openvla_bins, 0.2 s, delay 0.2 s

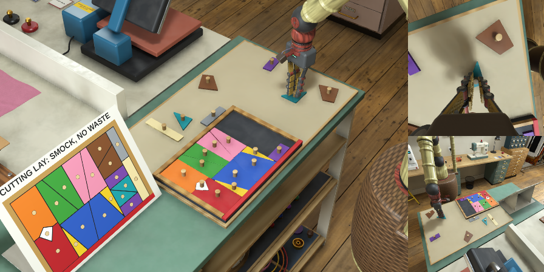R 304 -152 2043, 0 72 69, 60 56 -58, 12. Base. Camera 1354, -1 -72 -69

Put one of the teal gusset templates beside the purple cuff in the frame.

123 120 104 128 128 128 0 128 128 128
